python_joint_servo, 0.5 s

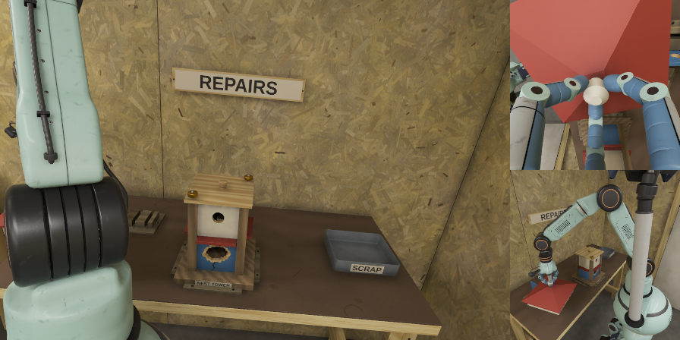R joints -39 20 104 -7 50 74, 364 294 258, 0 -1 -100, 86 -51 0, 21, tips 0 -16 146, 16 10 146, -18 11 145. Torso joints 280. Base. Camera -339 -224 610, 93 -1 -37, 3 -100 9
arm.servo_j([-0.677, 0.357, 1.813, -0.116, 0.880, 1.286])
arm.gripper.move(0.021)
arm.move_thumb(0.000, -0.016, 0.146)
arm.move_index(0.016, 0.010, 0.146)
arm.move_middle(-0.018, 0.011, 0.145)
torso.move(0.280)
base.move(0.000, 0.000, 0.000)

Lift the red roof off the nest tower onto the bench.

arm.servo_j([-0.726, 0.610, 1.786, -0.158, 0.653, 1.665])
arm.gripper.move(0.007)
arm.move_thumb(0.000, 0.008, 0.131)
arm.move_index(-0.013, -0.008, 0.124)
arm.move_middle(0.012, -0.006, 0.125)
